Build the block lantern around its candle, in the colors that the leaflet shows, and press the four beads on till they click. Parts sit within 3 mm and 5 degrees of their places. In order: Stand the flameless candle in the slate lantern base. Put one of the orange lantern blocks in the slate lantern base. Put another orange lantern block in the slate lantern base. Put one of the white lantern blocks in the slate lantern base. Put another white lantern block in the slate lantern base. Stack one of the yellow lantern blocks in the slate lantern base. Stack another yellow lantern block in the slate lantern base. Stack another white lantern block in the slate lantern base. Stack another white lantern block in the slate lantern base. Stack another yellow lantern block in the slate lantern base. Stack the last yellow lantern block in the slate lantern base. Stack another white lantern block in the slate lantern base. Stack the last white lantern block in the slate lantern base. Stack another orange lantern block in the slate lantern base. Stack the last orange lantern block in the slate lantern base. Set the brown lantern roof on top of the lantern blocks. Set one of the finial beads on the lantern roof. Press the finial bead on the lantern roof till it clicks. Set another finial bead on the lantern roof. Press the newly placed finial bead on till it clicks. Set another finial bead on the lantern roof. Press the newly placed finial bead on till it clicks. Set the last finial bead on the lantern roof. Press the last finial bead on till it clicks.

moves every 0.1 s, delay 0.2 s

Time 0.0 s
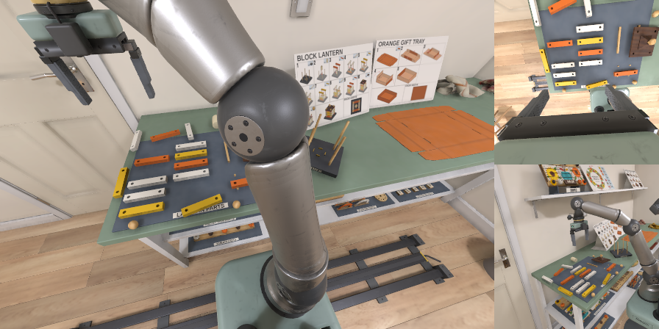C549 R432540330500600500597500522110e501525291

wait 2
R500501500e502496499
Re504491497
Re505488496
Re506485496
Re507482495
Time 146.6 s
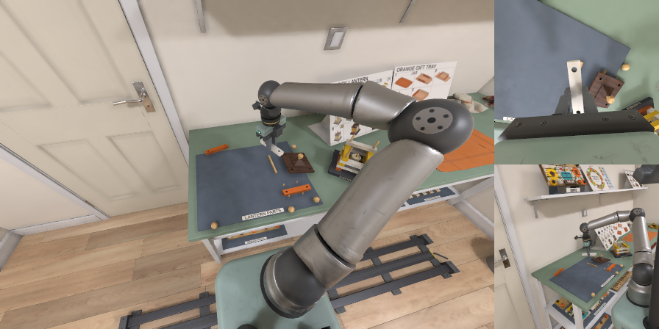C549 R529616376512599504575488565021e579543305

R561489490498492502500e531513467
R561489489498493502500e529514468
R561489489498493502500e526515470
R561489490498492503500e522516473
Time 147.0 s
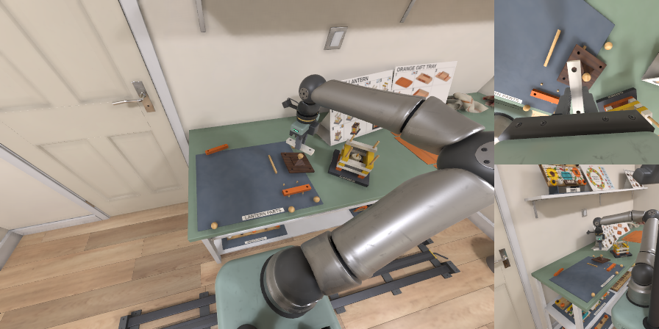C549 R557610371508600503567493574021e594549289

R561489490498492503500e520516476
R561489489499492502500e517516479
R561489490499492502500e514515482
R560489490499492502500e512514487
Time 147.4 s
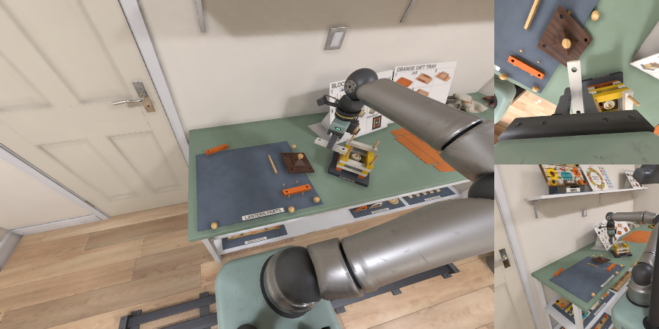C549 R584605367503600502557497582021e603556278

R555492491499492502500e510513491
R538501493499495501500e508511495
R520510497500498500500
R507509499
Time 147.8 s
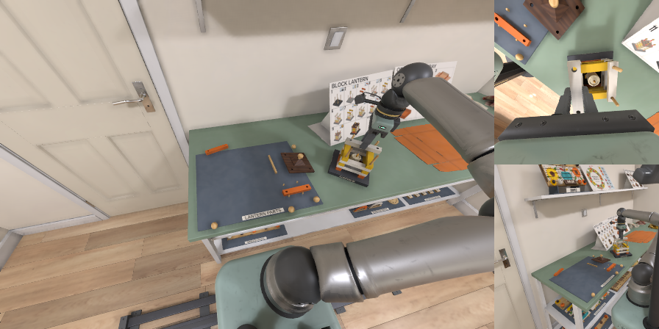C549 R607603363499600500548500588021e608562274

hold
hold
hold
R500503501
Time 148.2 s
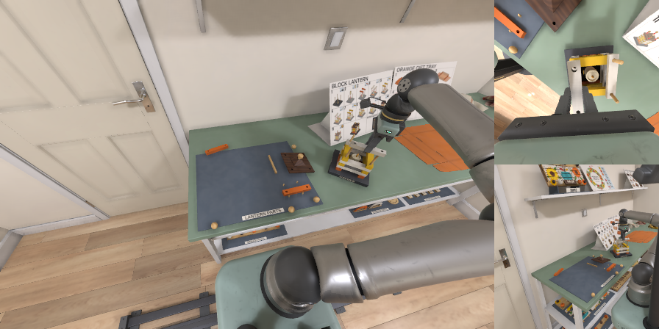C549 R609605362499600501548500588021e609564273

R500506501
R500507501
R500506500
R500504500
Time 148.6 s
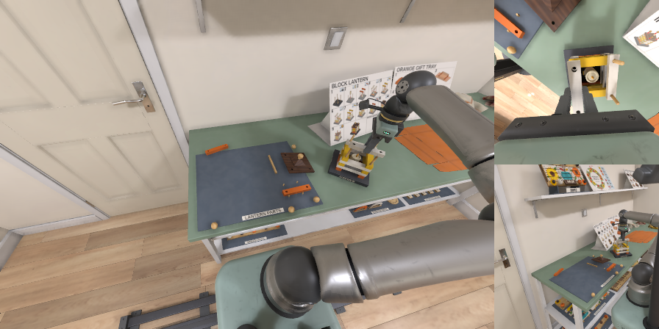C549 R609607363499600501548500588021e609564273

hold
hold
hold
R500507500
R500514500
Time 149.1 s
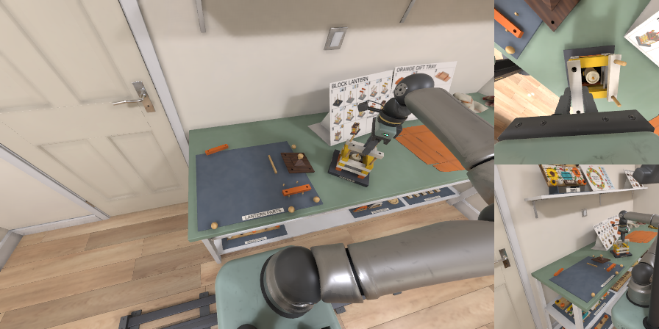C549 R609608363499600501548500588021e609565273

R500520500
R500523500500499500500e507512499
R500519500
R500512500
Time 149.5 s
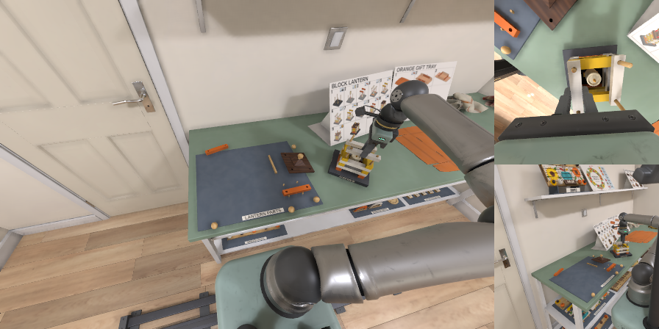C549 R609615363499600501548500588021e611568272

R500505500
hold
hold
R500500500500500500510
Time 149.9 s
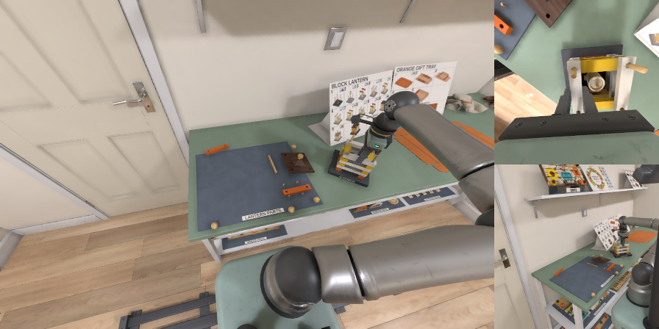C549 R609620363499600501547500588021e612570272

R500500500500500500505
R500499500
R500491501
R500481500
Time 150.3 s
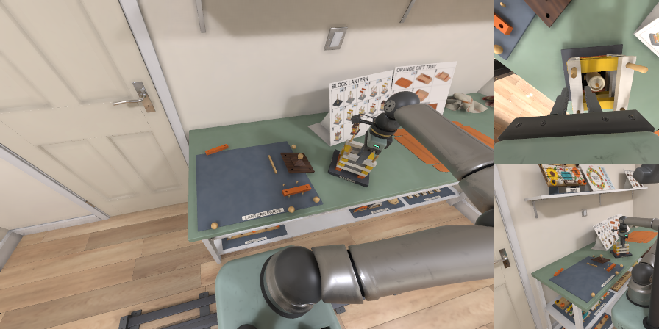C549 R609620362499600501547500588026e612570272

R497468499500501500500e492487502
R494460497500503500511e490483502
R487473495500514500500e489482498
R480494493499525500500e490483492
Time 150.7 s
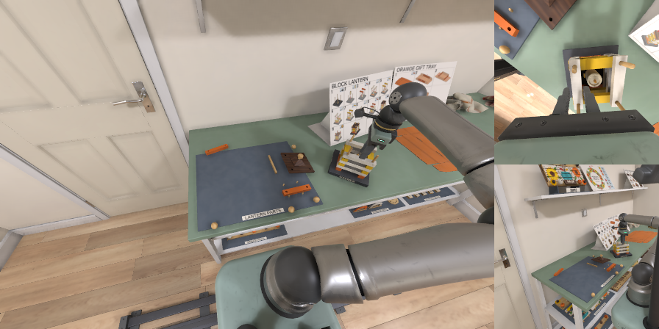C549 R608609362499600501548500588028e609564273

R475506491499530500500e490484490
R473510491500531500500
R473511490500531500500
R473511490500530500500
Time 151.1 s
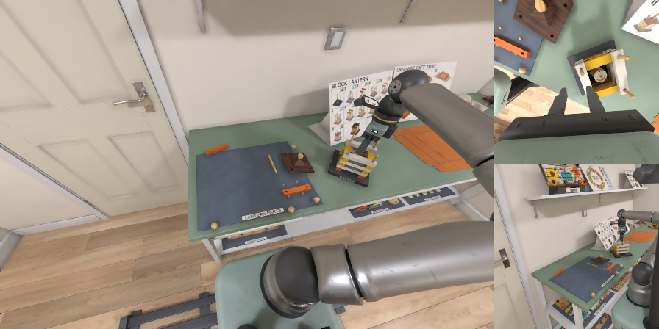C549 R599606359500600500577500563037e604556268

R473510490500530500500e485482491
R473510490500531501500
R472510490500531501500
R472510490500531500500
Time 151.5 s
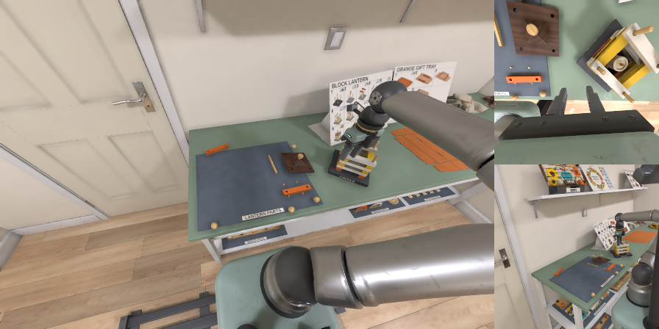C549 R586611355500600501598499521037e596547264

R472510490500530500500e477480496
R473510490500530501500e477481497
R473510490500531501500e474480498
R473511490500531500500e471480499
